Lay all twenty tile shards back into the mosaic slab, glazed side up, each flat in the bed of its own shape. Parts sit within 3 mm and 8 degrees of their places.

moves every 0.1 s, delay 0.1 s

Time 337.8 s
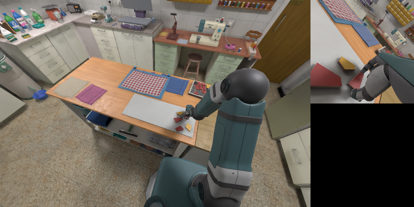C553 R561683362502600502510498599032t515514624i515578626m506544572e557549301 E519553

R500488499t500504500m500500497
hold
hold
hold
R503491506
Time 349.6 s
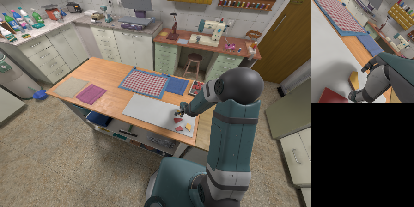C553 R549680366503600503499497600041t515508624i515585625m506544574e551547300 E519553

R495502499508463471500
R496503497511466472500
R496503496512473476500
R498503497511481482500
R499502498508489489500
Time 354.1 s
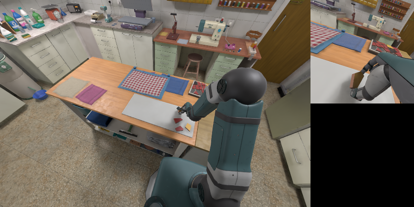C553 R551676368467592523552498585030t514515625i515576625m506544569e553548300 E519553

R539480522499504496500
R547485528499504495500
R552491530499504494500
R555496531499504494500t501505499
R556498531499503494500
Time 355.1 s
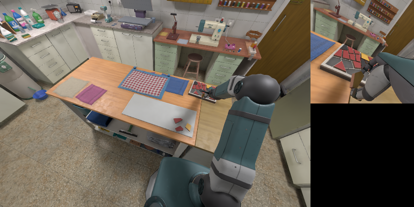C553 R603669399487597522560490580029t515516624i515576625m506544569e572557305 E519553

R538513521500501496500
R527515514501500497500
R517514508501500497500
R508508504
R503503501500500500500
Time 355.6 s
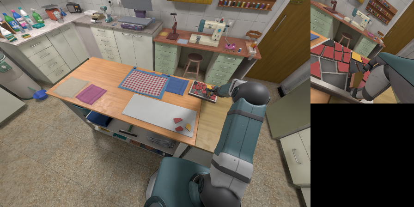C553 R618676408492598521560488579029t515516624i515576625m506544569e580570312 E519553

R500500500500500500500
hold
hold
hold
R501504499t501503500i500496500
R501508499i500497500
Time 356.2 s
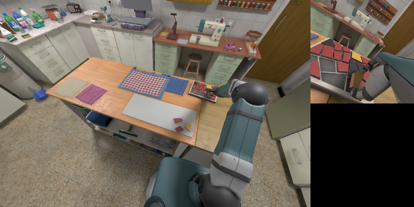C553 R619676408493598521560488579029t515516624i515576625m506544569e581570312 E519553

R500507500m500500501
Rt500503500
Rt500502500i500498500m500500502
hold
Rt500502500
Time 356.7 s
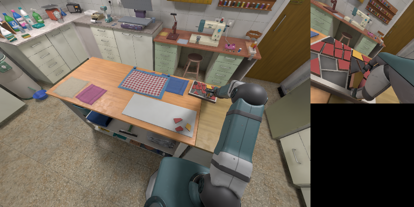C553 R619679408493598521560487579030t515515624i515576626m506544570e581572313 E519553

Rt500501500i500499500m500500499
Rt500499500i500501500
Rt500497500i500503500
Rt500496500i500504500
Rt500498500i500504500m500500501
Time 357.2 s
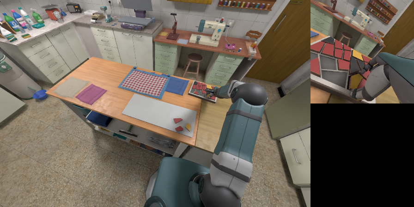C553 R619679408493598521560488579033t515513624i515578626m506544569e581572313 E519553

Rm500500503
Rt500501500i500501500m500500504
R500499500
R500494500m500500502
R500489500
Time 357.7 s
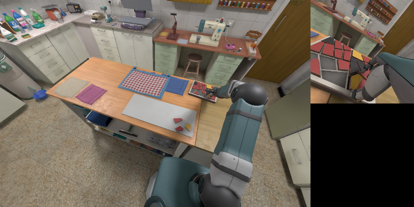C553 R619678408493598521560488579035t515513624i515581626m506544573e581572313 E519553

R500487499i500499500
R500487500
R501491500
hold
hold
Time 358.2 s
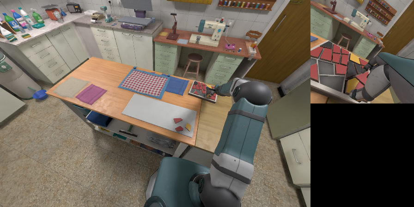C553 R619672408493598521560487579034t515513624i515581626m506544574e580568311 E519553

hold
R504491502498499500500
R510483504495498499500
R522484508491496498500
R531490512487495498500
R534496513486494499500
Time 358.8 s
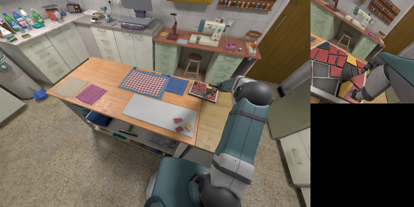C553 R622668409493599516558491581034t515513624i515581626m506544574e582569311 E519553

R532499511487494499500
R525499507490495499500
R518499505494497500500
R509499503497498500500
hold
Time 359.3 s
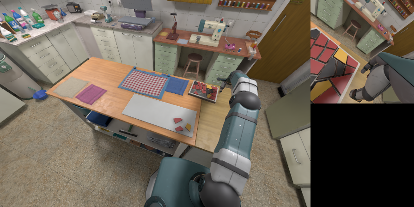C553 R638666413495600492549509587034t515513624i515581626m506544574e589588316 E519553

R501499500
hold
Ri500501499
Rt500494501i500508499m500501505
Rt499478499i502525495m499510522
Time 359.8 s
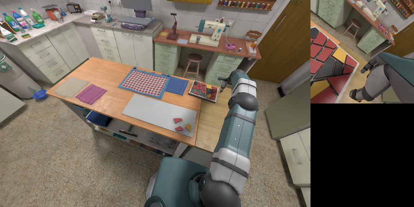C553 R639666414495599491548511587034t515513624i515580626m506544574e589590317 E519553

Rt499464492i504538488m497544539
Rt500463485i506535486m498577529
Rt499473484i503521489m499574508
Rt500486488i502512492
Rt501494494
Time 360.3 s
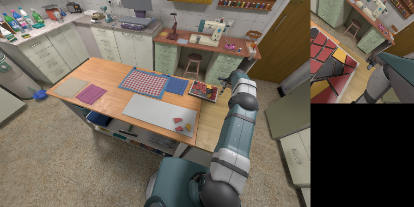C553 R639666414495599491548511587096t514470613i520624612m504614615e589590317 E519553

Rt501498497
R499500501
R493503506503497497500m500501500
R486508512506494494500
R479512519510492492500
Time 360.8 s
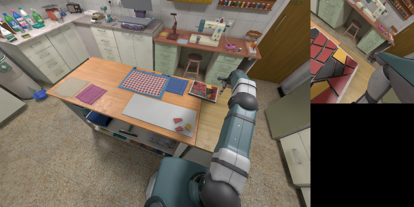C553 R638667415497600492547508588096t515464606i521629607m504630608e589589317 E519553

R474515524512490490500
R473514524512490489500
R477513521511491491500
R484513514507494494500
R491514508504497497500
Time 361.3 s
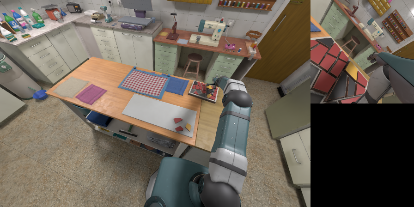C553 R628673426512599511532486594096t515464606i521629607m504630608e582588319 E519553

R496512503502499499500
R499507501
R500504500
R500503500
hold
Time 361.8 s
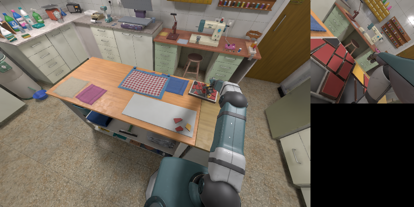C553 R624679429516597517528479594096t515464606i521629607m504630608e581591321 E519553

hold
hold
R499501500
R499500501
R498500501
R498501502t501500501
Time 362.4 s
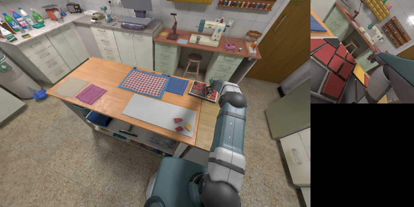C553 R624679430516597517528480594096t515464606i521629607m504630608e581591321 E519553

R498500502500499499500
R498500501
hold
hold
R500499500
R500497500
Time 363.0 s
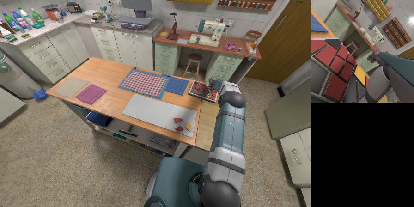C553 R623679430516597516526480594096t515464606i521629607m504630608e581592321 E519553

R500495501
R500492500
R498486494
R496480488t499500499
R495479485
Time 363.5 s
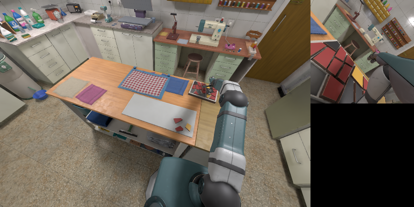C553 R623675429516597517526479594096t516464607i521629607m504630608e580588320 E519553

R495483486
R497491492
hold
R500500500
hold
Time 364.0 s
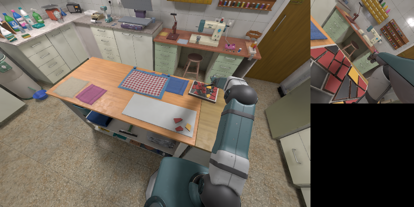C553 R621668424516597517527479594096t515464606i521629607m504630608e579577317 E519553

hold
Rt500502503i499497503m500492503
Rt503508508i497490509m500461507
Rt501516514i496482514m501428490
Rt500519513i496481512m502429467
Rt499516509i497485508m502456461
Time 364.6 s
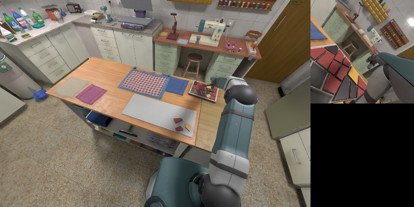C553 R621668424516597517527479594096t517471614i518621616m505587613e579578317 E519553

Rm501484475
hold
hold
hold
hold
hold
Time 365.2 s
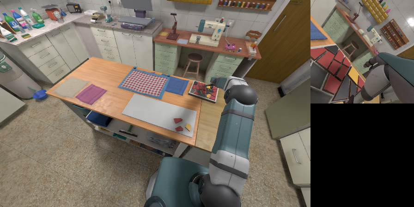C553 R621668424516597517527479594072t516487623i515606624m506543575e579578317 E519553

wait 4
R500496500e500496500
R500489500e500489500
R500483500e500483500
R500478500e500479499
R500473500e499476498
R500476500e500478499
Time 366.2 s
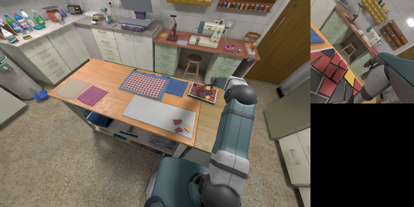C553 R621668424516597517527479594072t516487623i515606624m506543575e579577317 E519553

R500480499e500480500
R500482500e500481500
R500480500e500480500
R500480500e500480500
R500480500e500480500
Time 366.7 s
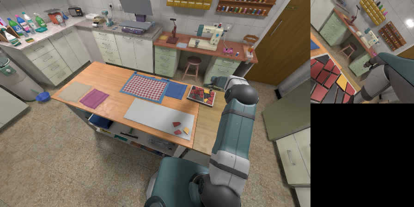C553 R621666424516597517527479594072t516487623i515606624m506543575e579576316 E519553

R500481500e500480500
R500480500e500480500
R500480500e500480500
R500479500e500479500
R500482500e500480501
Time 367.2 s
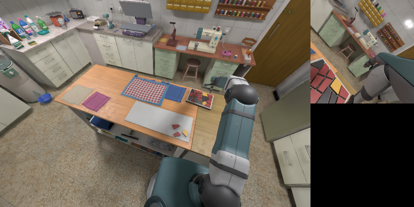C553 R621666424516597517527479594072t516487623i515606624m506543575e579577316 E519553

R500488500e501485502
R500495500
hold
hold
hold
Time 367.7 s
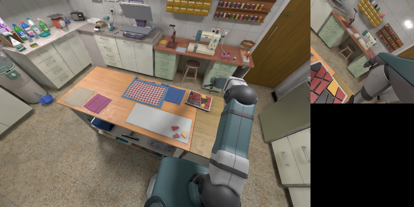C553 R621669424516597517527479594072t516487623i515606624m506543575e579578317 E519553

hold
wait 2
R494504491499498499500t500517502i500483502
R486510480498496497500
R477516469497493495500t499514500i500486500
R471521461496491494500t499509500i500490500
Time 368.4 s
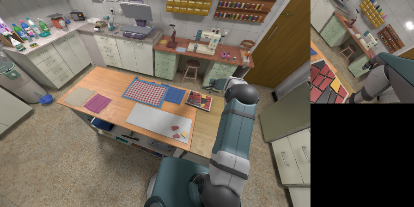C553 R618671420518597516523480595052t516500625i515592626m506543575e578575316 E519553

R468525456496490493500t500511500i500490500
R466526453496489492500t500505500i500496500m500500499
R465526452496489492500t500502500i500497500
R465527452496488492500t500502500
R465527453497488492500i500498500
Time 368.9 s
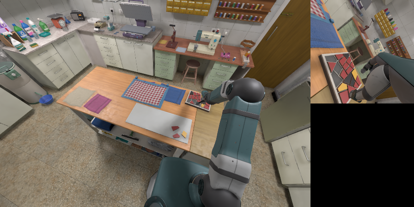C553 R601684396529595514502484599036t515512625i515581625m506543574e572565312 E519553

R465527452497488492500t500500499i500498500
R465527452497488492500t500503500i500495500m500500499
R465527452498487492500t500502500i500497500m501500500
R465527451499487491500t500501500i500501500m500500501
R465526451499486491500
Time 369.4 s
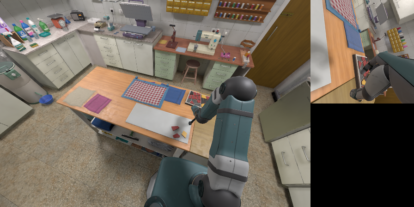C553 R583698370540590518477490597030t515515625i515576626m506543573e567566314 E519553

R465522451500485491500
R466518451501485491500
R470518457501486492500
R475520465501488493500
R483519476501492496500
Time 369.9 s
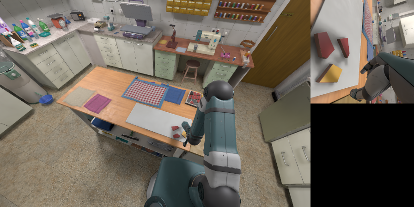C553 R565709344548582531451496587032t515514624i515578626m506543574e559578323 E519553

R490517486500495498500
R495510494
hold
R500500500500500500500
hold
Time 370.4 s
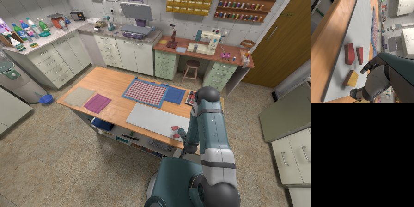C553 R560716337549579536443498582032t515514624i515578626m506543574e555589327 E519553

R500501500
R500508500501500499500
R501514500
R501510500497504504500
R501502501493509510500
R501498501491516516500
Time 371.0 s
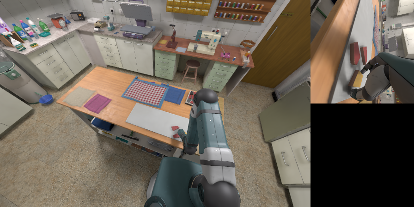C553 R560720337548581534445498584032t515514624i515578626m506543574e555593327 E519553

R502498501491521521500
R502498502492525522500
R503499502494527523500
R503499501496529522500
R503499501499529522500t502500500
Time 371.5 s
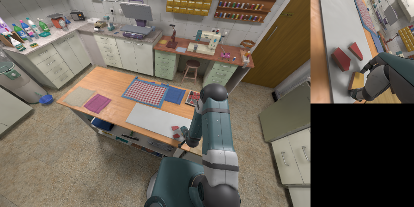C553 R560720337523597507483497599032t513514624i515579626m506543574e559582324 E519553

R504500501502529521500
R504500499504529520500
R503500498506529520500
R503501497509528520500
R503501497512527520500
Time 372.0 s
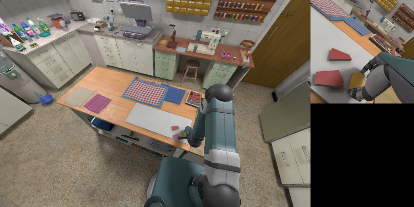C553 R560720337486599509538498592032t515514624i515579626m506543574e564583324 E519553

R503502496514526520500
R502503496515523519500
R501503496516519517500
R501502497514514512500
R501502498510508508500
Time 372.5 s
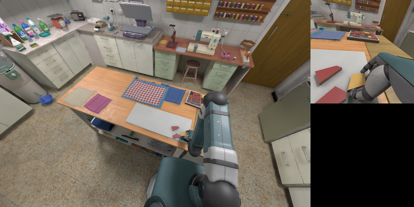C553 R560720336463582544575498566031t515514624i515579626m506543574e567598327 E519553

R501500500503502501500
R500497501496496496500
R500490501495496495500t499500500
R500484500497497497500
R500488500
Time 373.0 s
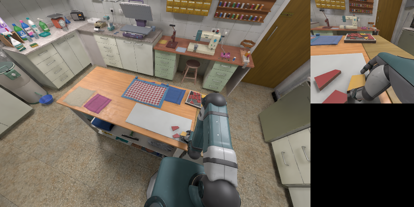C553 R560718336463579548577498563031t516515624i515579626m506543574e568599327 E519553

hold
hold
hold
R500499501495495496500i500501500
R499498503490489491500
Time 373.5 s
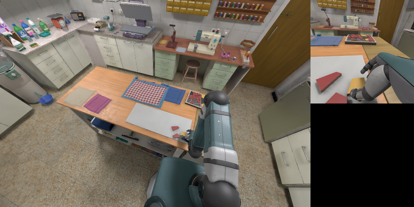C553 R560715336463580547577498564031t515515624i515579626m506543574e567595326 E519553

R498499504486483485500
R498499505485477481500
R498499505487475481500
R498499503490476483500
R498500502493481486500
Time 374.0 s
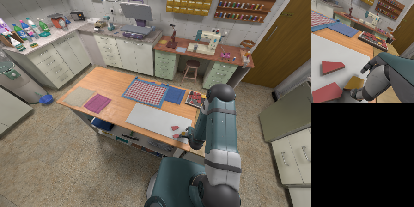C553 R560715337478596516550497586032t515515624i515579626m506543574e564581323 E519553

R498500502496486491500
R499500501498493495500
hold
hold
R498508500500501501500t500505500i500495500
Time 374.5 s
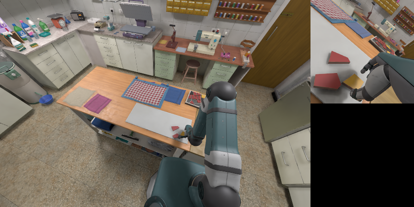C553 R560716338491599506530497595032t515515624i515579626m506543574e563578322 E519553

R497514500501502502500
R498511500t500505500i500495500
Rt500504500i500494500
R500500500t500503500
Rt500503500i500494500
